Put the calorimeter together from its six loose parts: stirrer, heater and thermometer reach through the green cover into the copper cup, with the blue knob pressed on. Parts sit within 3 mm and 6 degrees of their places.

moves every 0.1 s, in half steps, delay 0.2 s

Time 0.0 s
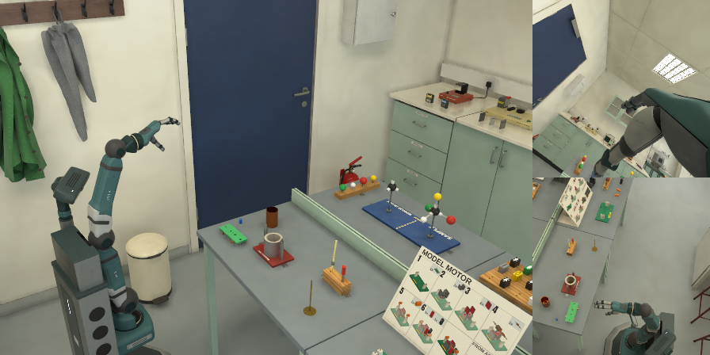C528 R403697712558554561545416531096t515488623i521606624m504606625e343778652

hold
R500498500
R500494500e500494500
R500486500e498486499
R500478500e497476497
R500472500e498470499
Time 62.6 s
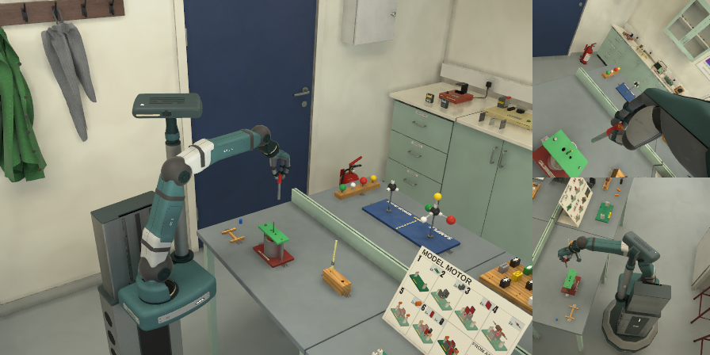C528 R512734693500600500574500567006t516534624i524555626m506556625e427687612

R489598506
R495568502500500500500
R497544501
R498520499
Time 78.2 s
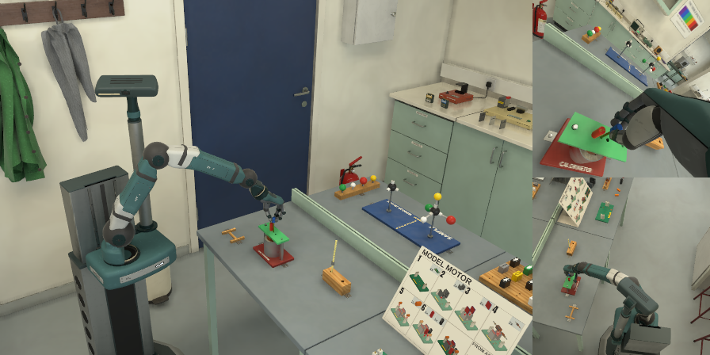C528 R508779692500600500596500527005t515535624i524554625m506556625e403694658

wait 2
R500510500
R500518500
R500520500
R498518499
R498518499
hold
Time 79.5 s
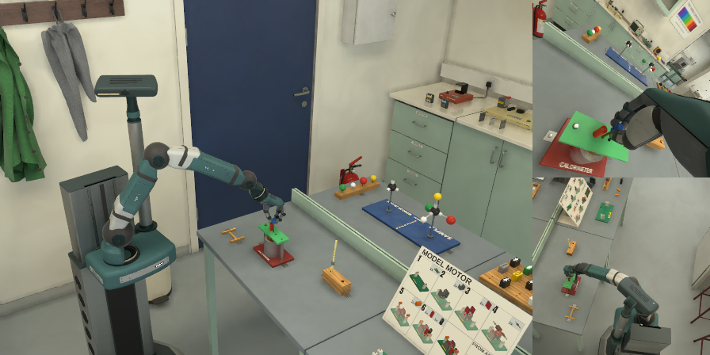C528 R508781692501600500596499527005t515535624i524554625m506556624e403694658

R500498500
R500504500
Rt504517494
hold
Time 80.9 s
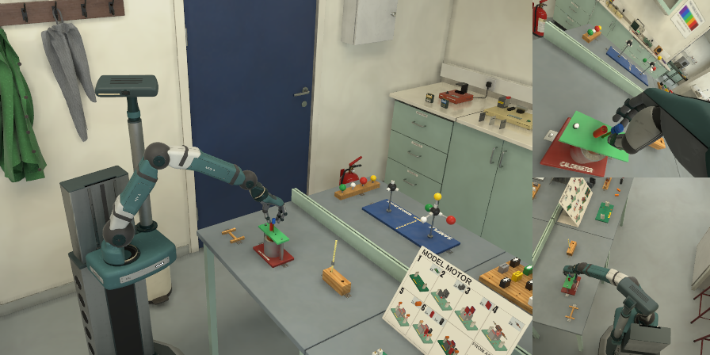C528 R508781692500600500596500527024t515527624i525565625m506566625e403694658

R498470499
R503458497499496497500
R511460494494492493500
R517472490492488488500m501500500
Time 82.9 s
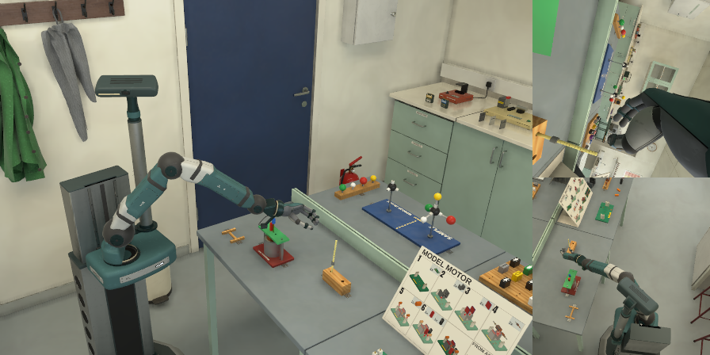C528 R547770665580539454554488583023t515527624i524566625m507566625e415702654

R535526461465500476500
R523530473477502483500
R514532484489502491500
R515532487495502496500
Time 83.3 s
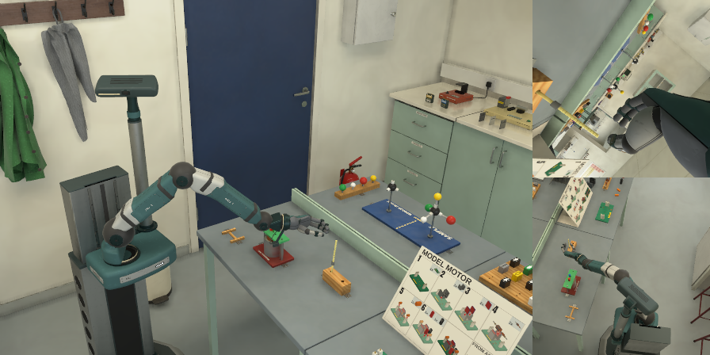C528 R556773656585509448553501585023t515527624i524566625m507566625e425711653

R525530483
R534522478500504500500
R531512479
R525504483500502500500
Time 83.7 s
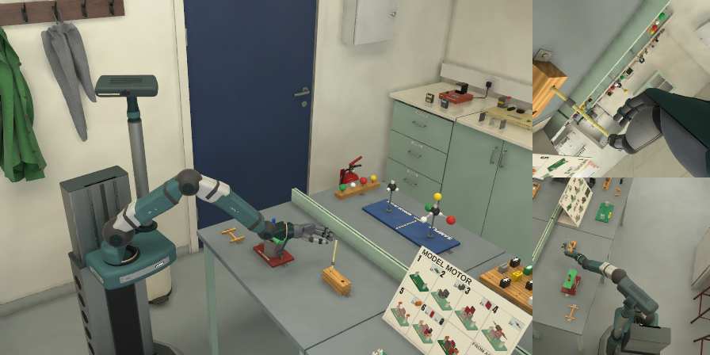C528 R560779653584505446554502584023t515527624i524566625m507566625e431717652

R520500485500502500500
R516500489
R509500495
R503500499500500500500
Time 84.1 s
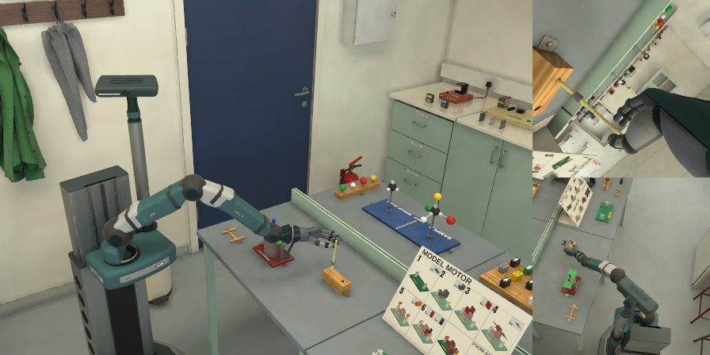C528 R566780649583505444556502583023t515527624i524566625m507566625e434722651

hold
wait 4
R497500501
R497500503
hold
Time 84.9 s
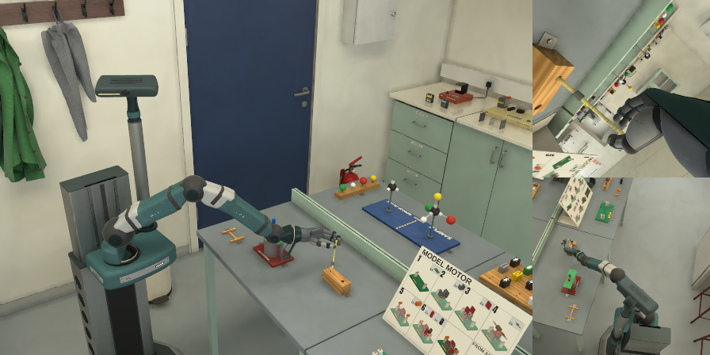C528 R566781649583505444556502583023t515527624i524566625m507566625e434723650

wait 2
Rt500501501i499498500m499498500
Rm499497499
Rt500502501m499497499
Rt500503500i499498500m499496499
Rt500504500m499497499
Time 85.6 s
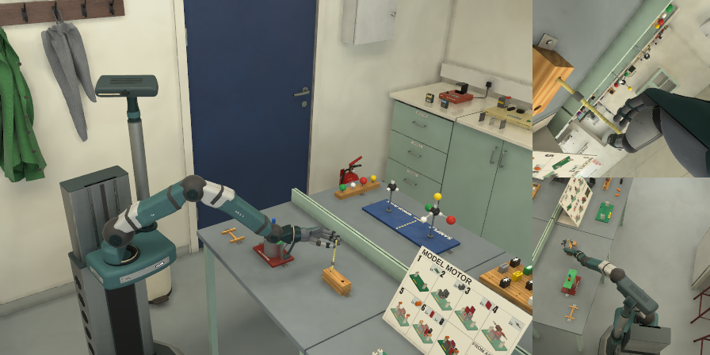C528 R566781649583505444556502583022t515528625i523564625m506565625e434723651

Rt500505499m499497499
Ri499498500m499497499
Rt501504499
Rt501503500i499498500m500497500
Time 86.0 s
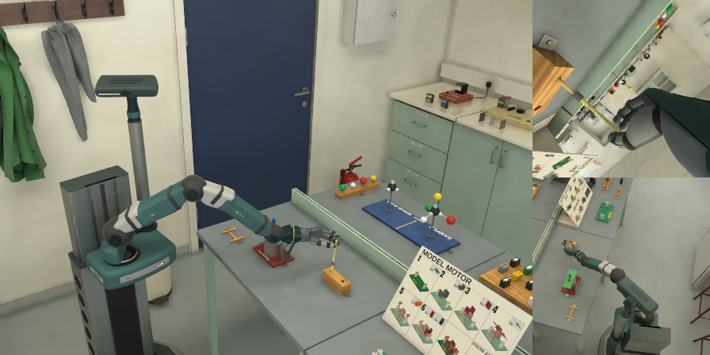C528 R566781649583505444556502583015t515532625i523563625m505561624e434723650

Ri500497499m500497499
Rt500503500m500497499
Rt500503500i500497500m500497499
Rt500504500i500498500m500497499
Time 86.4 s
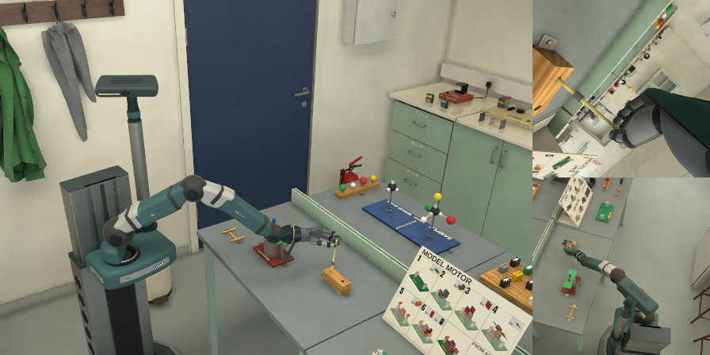C528 R566781649583505444556502583007t516536624i522560625m504557623e434723650

Rt500504499i500498500
Rt500506499i499496499m500497499
Rm500497498
R500496500t499506498i499496498
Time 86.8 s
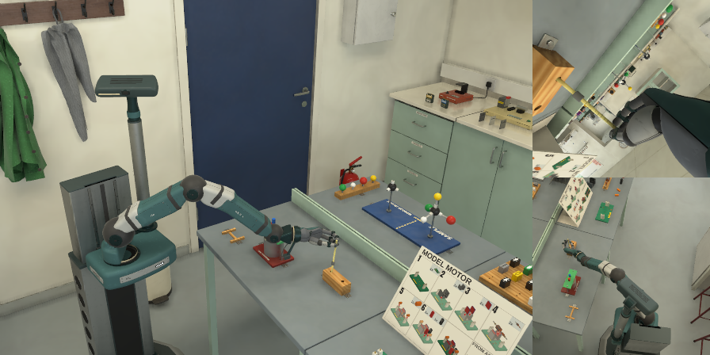C528 R566781649583505444556502583004t516537625i522557624m504556623e434723650

R502482501t500507498m500496498
R502464501i500496499m500497499
R503446499
R503436499
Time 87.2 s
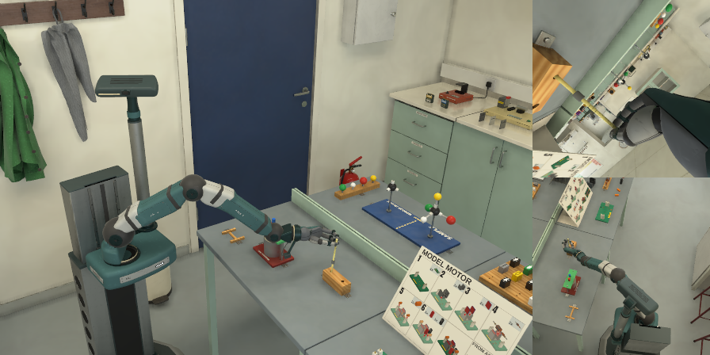C528 R566778649583505444556502583003t515538625i521555624m504555622e434722650

R497438503
R489442510500498500500
R474452524500496500500
R460456537501494498500
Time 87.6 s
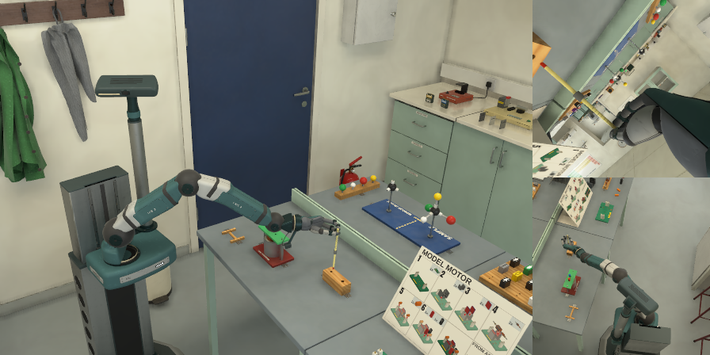C528 R566767650583505445555502583003t515538625i521555624m504555622e430717650

R444458547501492498500
R433456556499490497500
R426458559499490497500
R421462559501490498500
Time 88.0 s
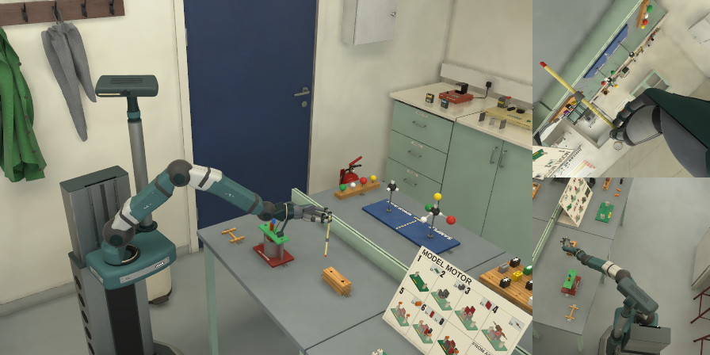C528 R557757658586504448552502586003t515538625i521555624m504555622e423708652

R418468555501490498500
R416472556499488497500
R413478553499488497500
R411482552501488498500
